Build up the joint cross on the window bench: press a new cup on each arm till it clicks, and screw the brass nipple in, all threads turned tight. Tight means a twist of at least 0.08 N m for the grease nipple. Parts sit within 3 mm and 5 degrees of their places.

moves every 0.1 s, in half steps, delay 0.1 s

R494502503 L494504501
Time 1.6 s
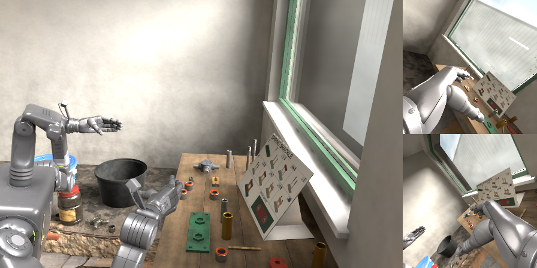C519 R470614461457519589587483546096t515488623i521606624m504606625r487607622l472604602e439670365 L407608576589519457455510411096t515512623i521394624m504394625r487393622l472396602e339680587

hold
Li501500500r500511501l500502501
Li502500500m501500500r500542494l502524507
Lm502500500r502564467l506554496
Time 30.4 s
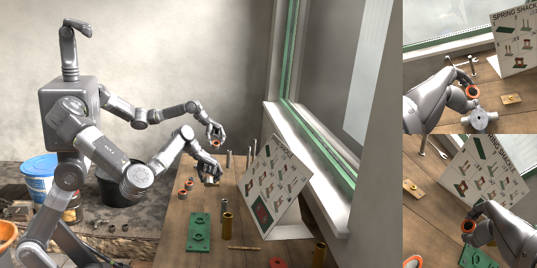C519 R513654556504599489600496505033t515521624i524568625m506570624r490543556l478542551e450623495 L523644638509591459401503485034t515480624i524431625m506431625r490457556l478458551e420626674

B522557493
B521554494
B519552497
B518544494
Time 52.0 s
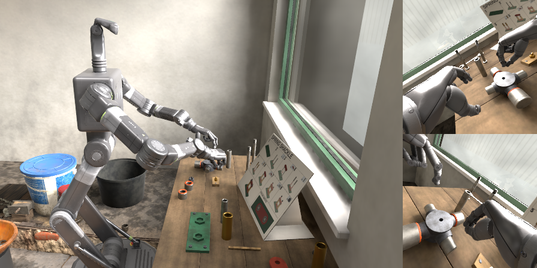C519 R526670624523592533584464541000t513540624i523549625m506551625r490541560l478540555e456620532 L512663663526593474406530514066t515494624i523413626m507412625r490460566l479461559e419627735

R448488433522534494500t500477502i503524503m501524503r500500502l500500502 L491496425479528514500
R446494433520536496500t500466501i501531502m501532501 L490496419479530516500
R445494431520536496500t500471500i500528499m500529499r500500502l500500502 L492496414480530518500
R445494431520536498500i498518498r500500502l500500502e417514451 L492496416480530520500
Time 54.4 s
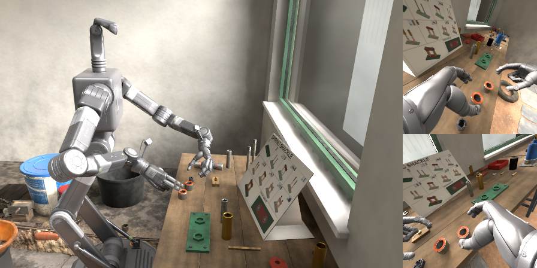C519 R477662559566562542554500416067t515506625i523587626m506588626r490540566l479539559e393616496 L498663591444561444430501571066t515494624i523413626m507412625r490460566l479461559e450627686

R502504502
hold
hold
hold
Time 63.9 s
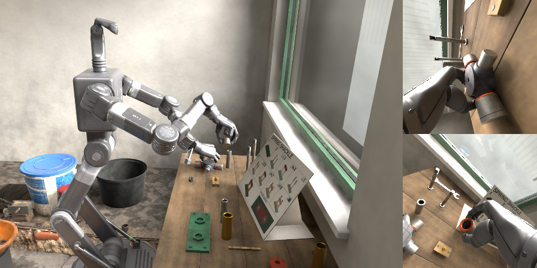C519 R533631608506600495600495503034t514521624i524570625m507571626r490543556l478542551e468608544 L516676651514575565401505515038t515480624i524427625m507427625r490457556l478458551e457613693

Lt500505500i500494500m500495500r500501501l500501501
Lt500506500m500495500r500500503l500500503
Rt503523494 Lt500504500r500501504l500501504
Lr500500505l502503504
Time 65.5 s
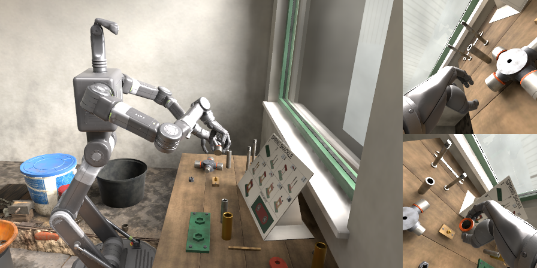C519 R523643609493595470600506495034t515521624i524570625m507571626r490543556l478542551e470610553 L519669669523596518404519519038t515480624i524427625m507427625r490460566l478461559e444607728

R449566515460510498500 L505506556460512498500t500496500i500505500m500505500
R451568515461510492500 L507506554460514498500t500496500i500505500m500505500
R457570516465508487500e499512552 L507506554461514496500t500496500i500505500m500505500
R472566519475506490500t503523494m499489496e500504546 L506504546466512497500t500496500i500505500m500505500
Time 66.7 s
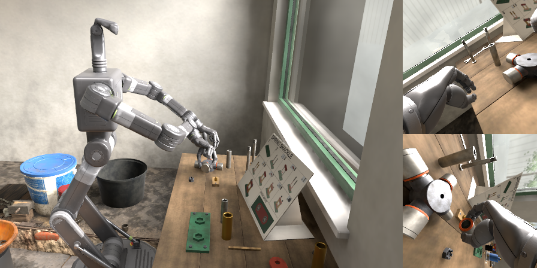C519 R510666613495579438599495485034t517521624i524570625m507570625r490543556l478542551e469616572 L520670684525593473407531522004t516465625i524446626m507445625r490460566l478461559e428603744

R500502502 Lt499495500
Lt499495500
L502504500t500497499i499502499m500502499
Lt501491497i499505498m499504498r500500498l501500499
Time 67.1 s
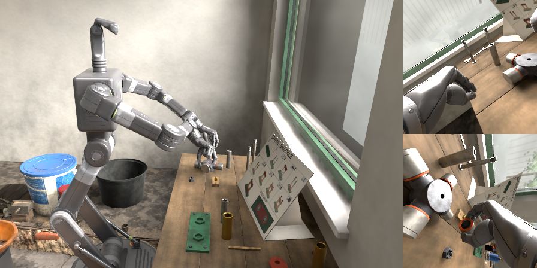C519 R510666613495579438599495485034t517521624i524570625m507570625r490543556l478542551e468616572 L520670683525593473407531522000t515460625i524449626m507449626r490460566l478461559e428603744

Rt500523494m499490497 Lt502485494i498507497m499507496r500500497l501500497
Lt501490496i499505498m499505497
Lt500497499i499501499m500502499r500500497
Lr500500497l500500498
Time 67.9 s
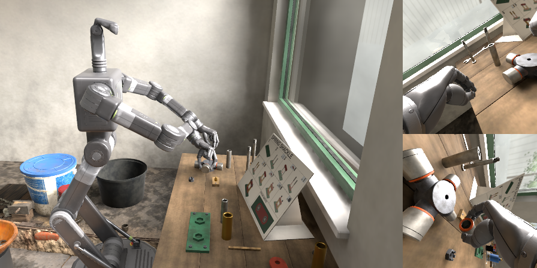C519 R511669614495578438599495486034t516521624i524570625m507571626r490543556l478542551e468617573 L520670683525593473407531522000t515459624i523450625m506450625r490460560l479460555e428603744

R506540520498498500500
R504528522
R504512524500498500500
R504506522
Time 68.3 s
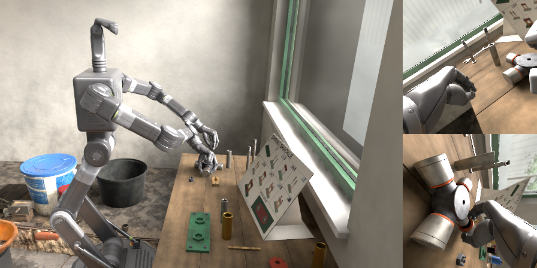C519 R512676618495577437599495487034t516521624i524570625m507571626r490543556l478542551e466620578 L520670683525593473407531522000t515459624i523450625m506450625r490459560l479460554e428603744

R504502522
R504502524
R504502526
R504500526
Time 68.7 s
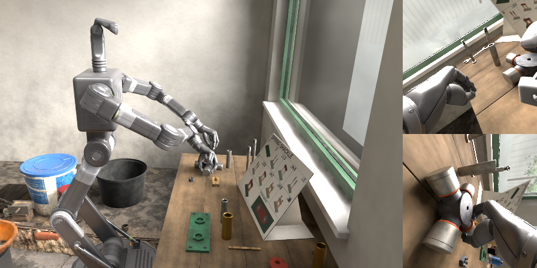C519 R512676622496577437599495487034t516521624i524570625m507571626r490543556l478542551e465620583 L520670683525593473407531522000t515459624i523450625m506450625r490459560l479460554e428603744

R504500522
hold
hold
hold
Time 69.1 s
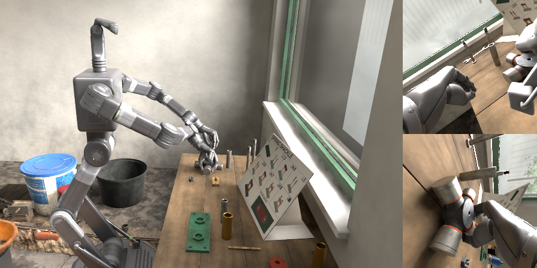C519 R513676625496577437599495487034t516521624i524570625m507571626r490543556l478542551e464620587 L520670683525593473407531522000t515459624i523450625m506450625r490459560l479460554e428603744

hold
hold
R502502502
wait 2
R502502502t501517497i499491498m500492498
Rt500506499i500497499m500497499
Rt500499500i500501500m500501500
Rt500499500i500502500
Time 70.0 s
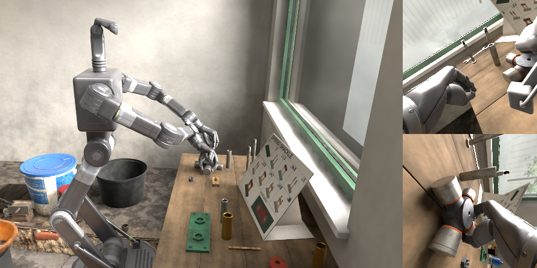C519 R513676625496577437599495487036t516520625i524571625m507571626r490543556l478542551e464620587 L520670683525593473407531522000t515459624i523450625m506450625r490459560l479460554e428603744

Rt500499500i500502500m500502500
Rt500498500i500503500m500503500
Rt500495500i500505500m500507500r500499501l500499501
Ri500506500r500499502l500498504
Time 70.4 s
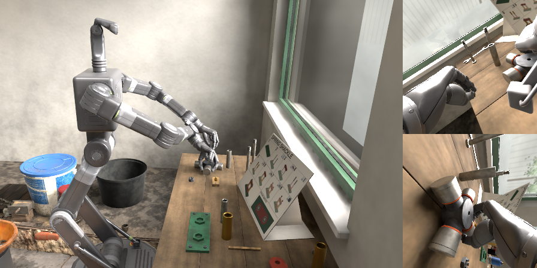C519 R513676625496577437599495487041t516518625i524574625m507574626r490543556l478542551e464619587 L520670683525593473407531522000t515459624i523450625m506450625r490459560l479460554e428603744

Rt499497499r500498506l500499503
Rt499500499r500499504l501499506
R502498502t499501500l501499504
R500476502502500500500r500498503l501499504
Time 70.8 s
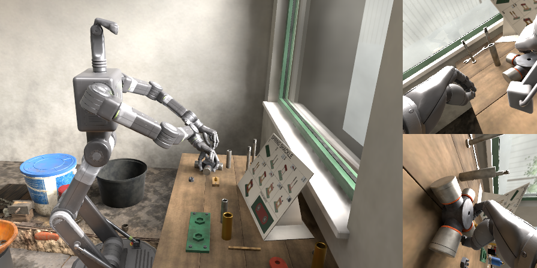C519 R513676625496577437599495487049t515514624i524579625m507579626r490541561l478540556e464619587 L520670683525593473407531522000t515459624i523450625m506450625r490459560l479460554e428603744

R500452500506500497500r500498503l500500502e521474472
R499440492517498492500r500499503l500500502
R497444484527496487500r500500502 Lm499501500
R494456478535494485500
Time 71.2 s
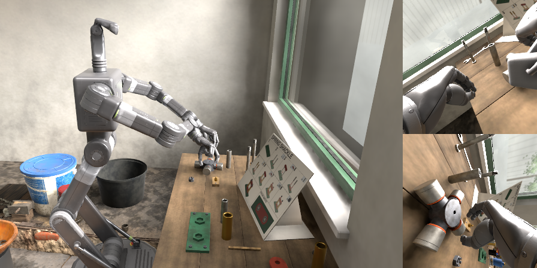C519 R513667624499582443599492488049t515515624i524579625m507579626r490539564l478539559e467616582 L520670683525593473407531522000t515459624i523450625m506450625r490459560l479460554e428603744

R494470478537494485500t500503500i500497500m499496499r500501502 L502504498m500502499
R494482478537492487500t500505500i500495500m499494499 L498510480
R494490480535492487500 L494516458
R494498478535492485500t500504500i500495500m500495500 L490520441498502500500
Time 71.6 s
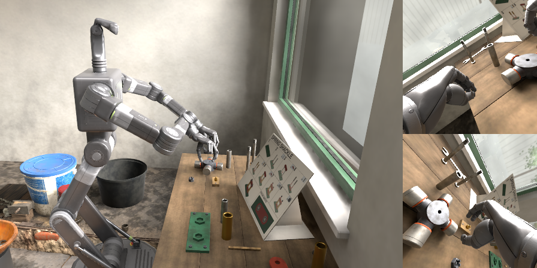C519 R512661620511593466598485490042t515518624i524575625m506575625r490540566l479539560e468617564 L520671681525593473407531522000t515458624i523449625m506450625r490459560l479460554e428604744

R494510478537490485500t500504500i500496500m500496500 L492522434e512532475
R494522478537490485500t500504500i500496500m500496500 L492520436e514528475
R496534478537488487500t500504500i500496500m500496500 L493518446
R496548478537488487500t500504500i500496500m500496500e456516420 L497512468
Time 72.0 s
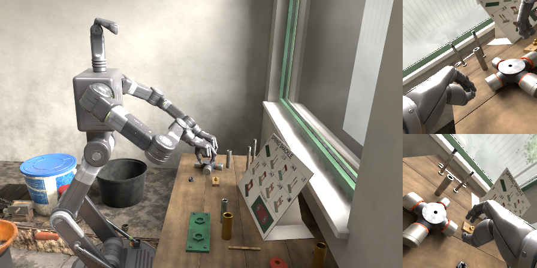C519 R511663616523597491597477491033t515522624i524570625m506570625r490540566l479539560e463620547 L518674668524593472408531523000t515458624i523449625m506450625r490459560l479460554e430611739

R496556480535488487500t500504500i500496500m500496500e453514426 L499508490
R495556484529490489500t500505500i500496500m500496500
R495548488521490492500t500505500i500496500m500496500
R497530492514494495500t500505500i500496500m500496500
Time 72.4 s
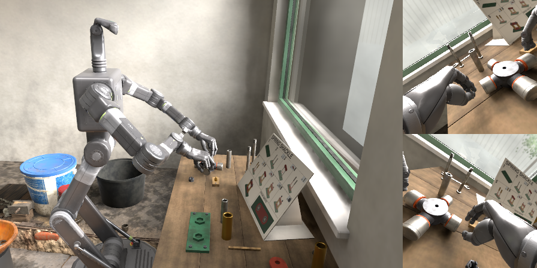C519 R510672613530594514595470493023t515527625i524566625m506565625r490540566l479539560e454624533 L518675665524593472408531523000t515458624i523449625m506450625r490459560l479460554e431613737

R500516498t500505500i500496500m500496500
Rt500504500i500496500m500496500 Lm499501500
Rt500505500i500495500m500496500
Rt500505500i500495500m500496500
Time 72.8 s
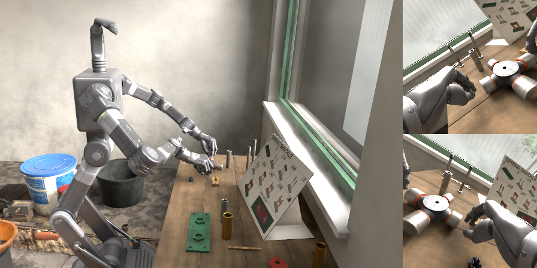C519 R510675613532593519595469494013t515533625i524561625m506560625r490540566l479539560e451625530 L518675665524593472408531523000t515458624i523449625m506450625r490459560l479460554e431613737

Rt500505500i500495500m500496500 Lm500502499
Rt500505500i500495500m500496500
R502502502t499505500i500495500m500496500
R502506504t499505500i500495500m500495500 L500508496
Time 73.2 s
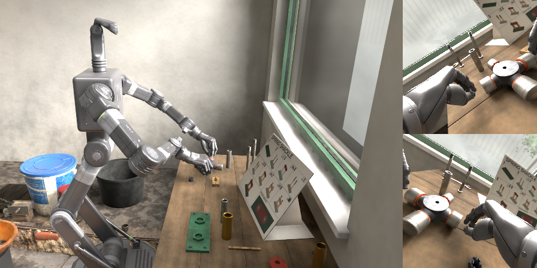C519 R510675613532593519595469494002t516539625i524555625m506555625r490540566l479539560e451625530 L518675665524593472408531523000t515458624i523449625m506450625r490459560l479460554e431613737

R503514510t500502500i499499500m501500500 L499516488
R501518516t501508498i499496499m500497499r500500499l500500499 L498520480
R504516520t502516494i498493497m500494497r500500497l501500497 L500516480
R504508520t503523490i497489495m499489495 L498510480
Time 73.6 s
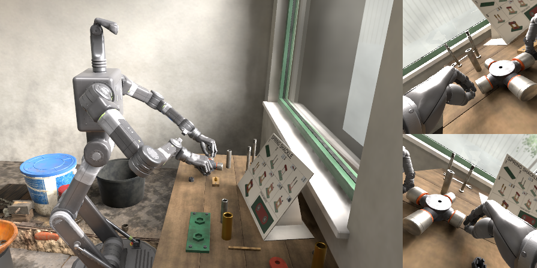C519 R510677614531593518595469494000t515543624i524552626m506553625r490540566l478539559e451627532 L517677662524593472408531523000t515458624i523449625m506450625r490459560l479460554e431616735

R504504520t501514494i498493497m499494497r500500497l501501497 L498506482
R504502520t500504498i499498499m499498499r500500497l501501497 L499502484
R504502522t500501499i501500500m499500500r500500497 L498502482i500502500
R502502526r500500497l500500498 L496504478
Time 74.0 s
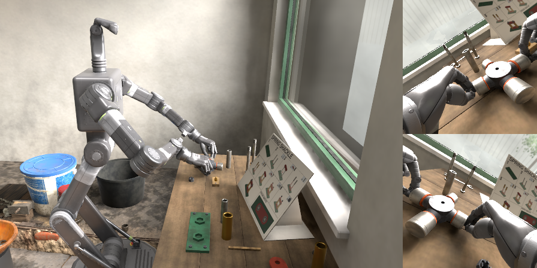C519 R511677616532593518595469493000t514543624i523549624m506551625r490540562l479540555e451628535 L517677660525593473407531522000t515459624i523451625m506450625r490459560l479460554e431617734

R503504530502496500500r499501498l499501499 L496504474
R501504532e511496513 L493504471498504500500
R499504532r500501500l500500501 L493504469
R497504532t501504499r500501501 Lt501495498i502497501
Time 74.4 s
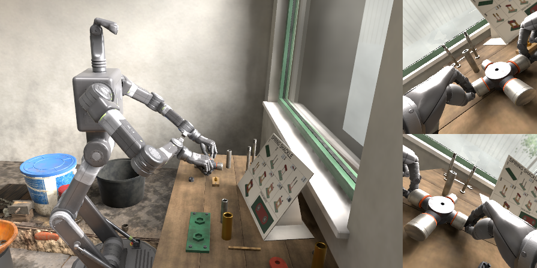C519 R512677617533593517595468492000t513541624i522547624m505551625r490541559l478541554e452628536 L517677660525593475407531521000t514461625i522454624m506451625r490459560l479460554e432618733

R497504532i502504502 L491506469
R497504534 Lt501495498
Rm501499500 Li502496501
R495504531t501504498i503506502 L491504473
R494504525 L492504479t501496498
R493504515 L495506486
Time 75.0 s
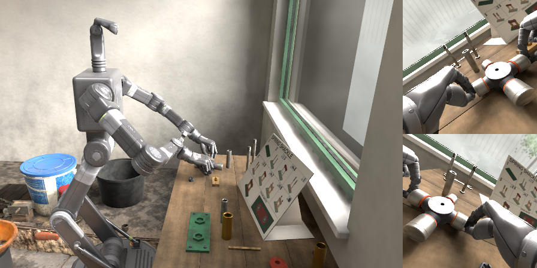C519 R512677617533593516595468492000t513540624i522546624m506551625r490541560l478540555e453627536 L518677660526593475407531521000t513461624i522454623m506451625r490459560l479460554e432618733

R492504505 L498506496t501496499
R494504497 L499504506
R495504490 L501504512
R497502488i500501500 L503504516t500497499
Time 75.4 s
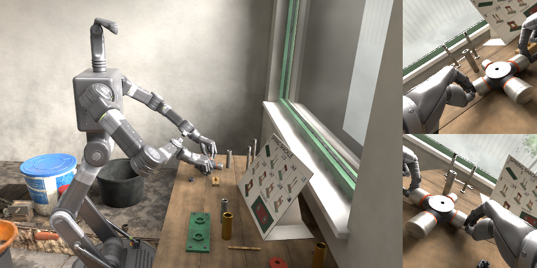C519 R511677616532593518595469494000t514541623i524551625m506551625r490541560l478540555e451627534 L517677660525593473408531522000t514460624i523451624m506451625r490459560l479460554e431618734

R499502488i500499499 L503504516
R501502494 L503504510
Ri499499500
hold
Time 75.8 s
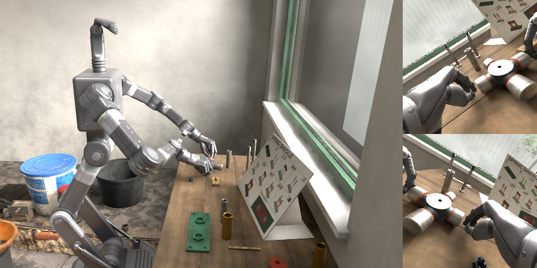C519 R510677614532593519595469494000t514542623i525551625m506551625r490541560l478540555e450627532 L517677662525593473408531523000t514459623i524450625m506451625r490459560l479460554e431617735

Ri499499500
hold
R502500500 L502498504i500501500
R505478489498500504500 L501480510i499501500
R512454477495500509500e516462474 L501460516
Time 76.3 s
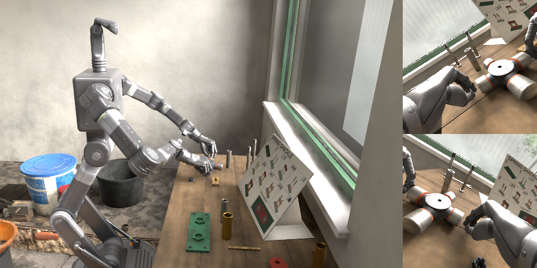C519 R510677614532593519595469494000t514542623i524551625m506551625r490541560l478540555e450627532 L517677663525593473408531523000t514459623i524450625m506451625r490459560l479460554e431617735

R527442465490502517500i499498499e530442475 L499442512500500498500e502454526
R543444462482502528500i499499500m500500499 L492436505498500496500i500502499
R554446459479502536500t499496501i501506501m500506500r500499501l501500501 L473446486497500490500t500497499
R553456461479500536500t499482502i503519502m500518501r500500502l501499503 L453470472494498482500
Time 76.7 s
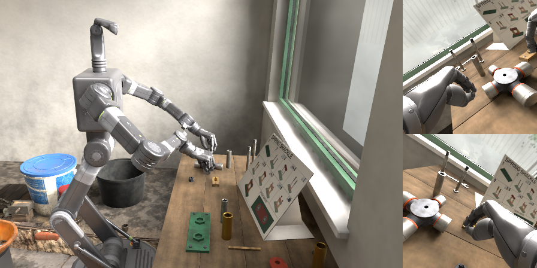C519 R514667607522597512598479495000t514542623i523551625m506552625r490541560l478540555e455617528 L517666664526593472408533523000t514460623i523450625m506451625r490459560l479460554e430610739

R541482468485498530500t499473501i501527500m501526501r500500502 L440500461494498478500
R526508479488498519500t500476500m500522500r500500502l500499503 L440524461494498476500i499501500
R513516491493500511500t501486499i498513499r500500502 L451548466494498480500e448572481
Rr500500502l500500502 L462562475497498484500
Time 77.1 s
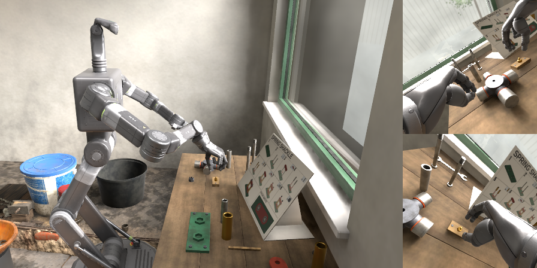C519 R522662600502600501600498497041t513519625i525574626m507575626r490541563l479539558e461609529 L507663657538587470413545520000t514460623i524451625m506451625r490459560l479460554e421620740

Rr500500502 L474562480497500490500
L480554480497500494500
R502504502t501500500r500499501 L490540481
Rr500499501 L494528482500500498500
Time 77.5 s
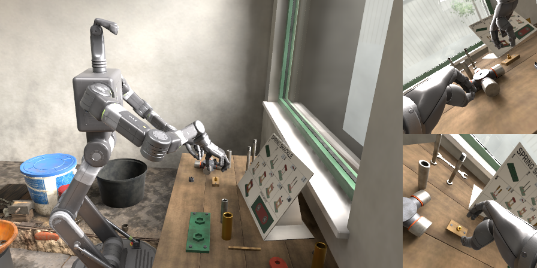C519 R522663600500600500600500496051t514514624i523579625m507579625r490541565l479539560e461609530 L501674653545583468417552519000t514460623i523451625m506451625r490459560l479460554e412632735

L499514490500500498500
L500508496
hold
hold
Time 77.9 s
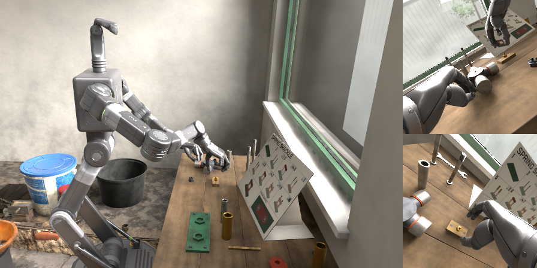C519 R522663599500600500600500496051t515514624i523579625m507579625r490540566l479539560e461609530 L500677650546583468417553519000t514460623i523451625m506451625r490459560l479460554e411635732

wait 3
R502504502
hold
hold
Ri500502500m500499500
Rt500494501i498508501m499490497
Rt500485501i495517501m498471479
Rt501478500i494522499m499466459
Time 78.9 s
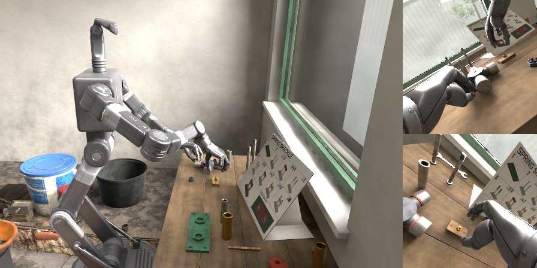C519 R522663599500600500600500496053t514511625i523584626m506574623r490540566l479539560e461609530 L500677650546583468417553519000t514460623i523451625m506451625r490459560l479460554e411635732

Rt501480498i494518497m501477460
Ri496510497m501491473
Rm501499488
Rm500499493
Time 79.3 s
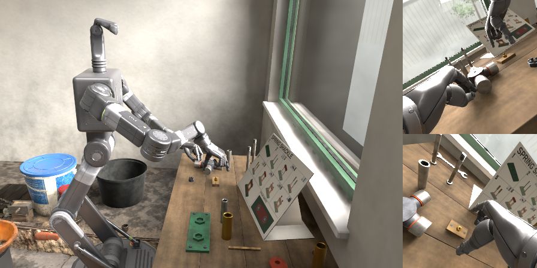C519 R522663599500600500600500496070t515489623i516605624m506544580r490540566l479539560e461609530 L500677650546583468417553519000t514460623i523451625m506451625r490459560l479460554e411635732

hold
hold
Rm500500499
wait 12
R502510504t500509501i500490502
R502516504t500515502i500484502
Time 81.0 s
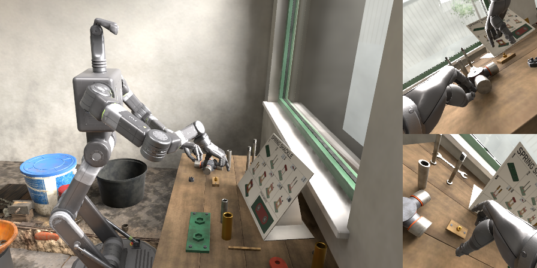C519 R522663599500600500600500496071t515488623i515606624m506543574r490540566l479539560e461609530 L500677650546583468417553519000t514460623i523451625m506451625r490459560l479460554e411635732

R502520504t500516501i500483501
R502520502t500513500i500488500
R502520502t500511500i500489500
R502518502t500512500i500487500
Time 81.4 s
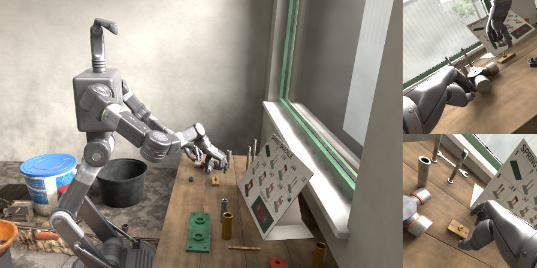C519 R522666600500600500600500496046t516505625i515588625m506543574r490540566l479539560e461611531 L500677650546583468417553519000t514460623i523451625m506451625r490459560l479460554e411635732

R502518504t500513500i500488500
R502518504t500511500i500488500
R502518504t500509500i500490500
R502516502t500508500i500495500
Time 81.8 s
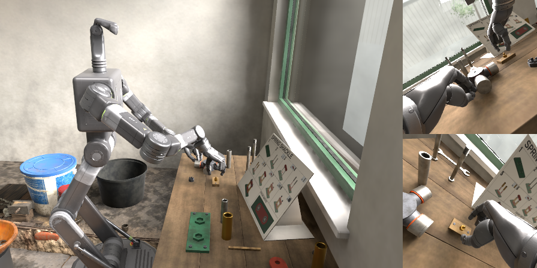C519 R522669600500600500600500496025t515519625i515574625m506543574r490540566l479539560e461612531 L500677650546583468417553519000t514460623i523451625m506451625r490459560l479460554e411635732

R500516502t500503500i500496500e500496498
R502514502t500504500
R502512502t500503499i500494499
R502514502t499502500i499499500
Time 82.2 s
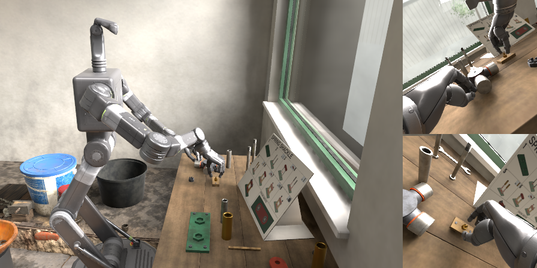C519 R522672600500600500600500496015t515525625i516567626m506543574r490540566l479539560e461613532 L500677650546583468417553519000t514460623i523451625m506451625r490459560l479460554e411635732

R500514502
R502514502
R502514502
R502514502
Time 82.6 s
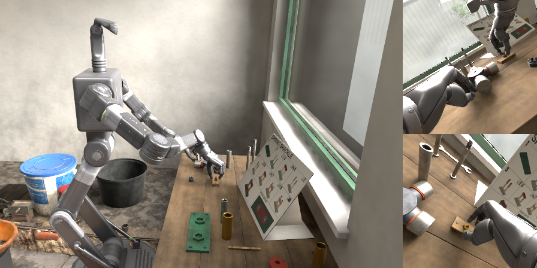C519 R522674600500600500600500496013t515527625i515566626m506543574r490540566l479539560e460613532 L500677650546583468417553519000t514460623i523451625m506451625r490459560l479460554e411635732

R500512502
R500512502
hold
hold
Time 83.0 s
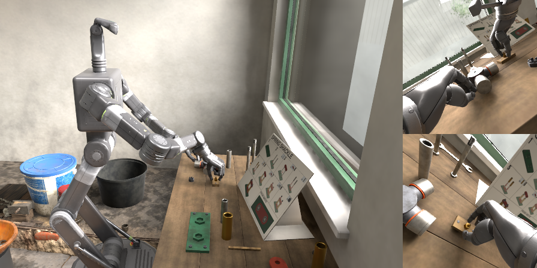C519 R522676600500600500600500496013t515527625i515566626m506543574r490540566l479539560e460614533 L500677650546583468417553519000t514460623i523451625m506451625r490459560l479460554e411635732

R502504502
Rt500506500i500494500
hold
Ri501494500
Rt500506500i500498500
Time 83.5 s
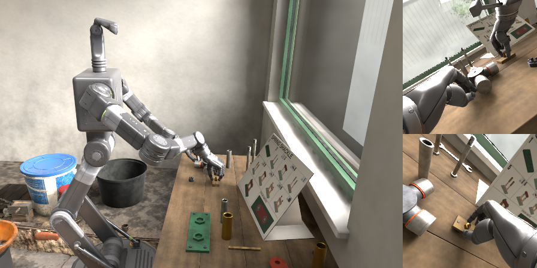C519 R522676600500600500600500496008t515531625i515564626m506543574r490540566l479539560e460614533 L500677650546583468417553519000t514460623i523451625m506451625r490459560l479460554e411635732

Rt501504499i501494499
Rt501511497i502486496m500500498r500500498l500500498
Rt502518493i504479492m500500497r500500497
Rt502521492i504477491m500500497l501500497
Rm500500497r500500497l501501497
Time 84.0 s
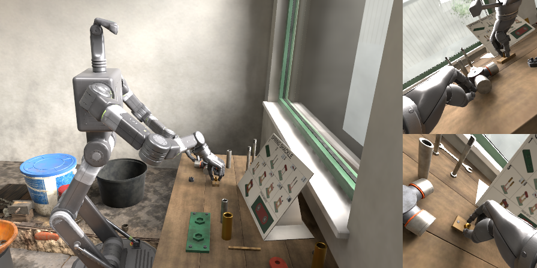C519 R523676600500600500600500496006t515532625i516563626m506544572r490540564l479539558e460614533 L500677650546583468417553519000t514460623i523451625m506451625r490459560l479460554e411635732

Rm500500497r500500497
Rm500500497l500500498
Rm500500497r500500497l500500498
hold
R500502504m500500497r500501497l500501498
R499480508500494502500
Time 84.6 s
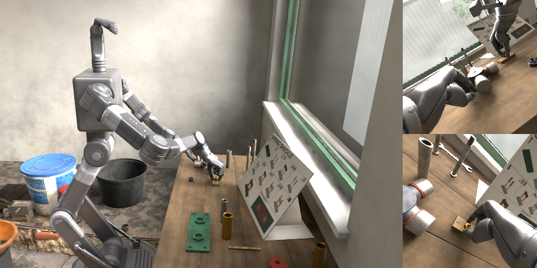C519 R523676600500600500600500496006t515532625i516563626m506544568r490540559l479540554e460614533 L500677650546583468417553519000t514460623i523451625m506451625r490459560l479460554e411635732

R499458512500486500500m500500497r500501498l500501498
R498456518500474500500
R498470522500466500500
R497480528500460502500t502518493m500501498r499501499l500501499e507472487
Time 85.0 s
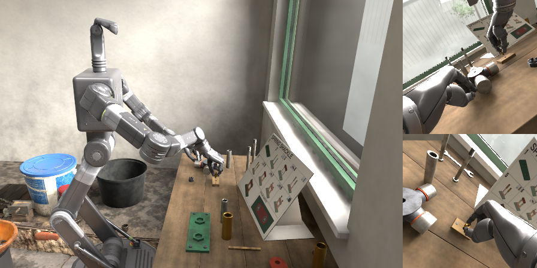C519 R522670601500600500600500505000t515536624i516559625m506544564r490541557l478541552e461612531 L500677650546583468417553519000t514460623i523451625m506451625r490459560l479460554e411635732

R497484528500458500500e507472489
R497486528500458500500
R497488528500458500500r500502499
R497490528500458500500
